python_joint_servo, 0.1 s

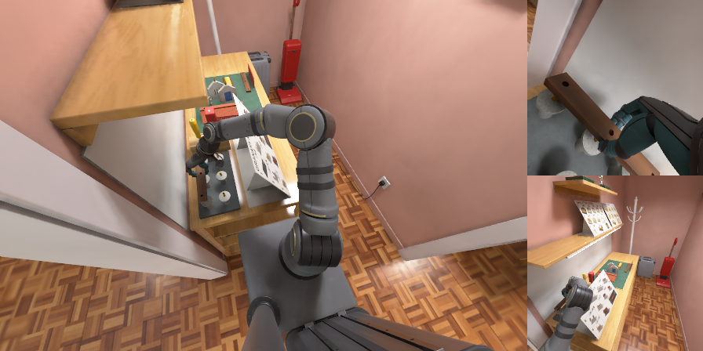R joints 17 45 56 98 -6 34 -62, 438 285 125, 2 -1 -100, 3 100 -1, 27, tips 13 19 105, 18 58 105, 4 59 105. Torso joints 577. Base. Head -15 58. Camera 7 141 715, 51 -14 -85, -26 -97 0
arm.servo_j([0.299, 0.793, 0.969, 1.718, -0.105, 0.592, -1.077])
arm.gripper.move(0.027)
arm.move_thumb(0.013, 0.019, 0.105)
arm.move_index(0.018, 0.058, 0.105)
arm.move_middle(0.004, 0.059, 0.105)
torso.move(0.577)
base.move(0.000, 0.000, 0.000)
head.move(-0.261, 1.011)

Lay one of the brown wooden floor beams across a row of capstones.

arm.servo_j([0.296, 0.828, 0.977, 1.677, -0.111, 0.645, -1.112])
arm.gripper.move(0.012)
arm.move_thumb(0.014, 0.034, 0.101)
arm.move_index(0.017, 0.048, 0.103)
arm.move_middle(0.003, 0.053, 0.103)
base.move(0.000, 0.000, -0.001)
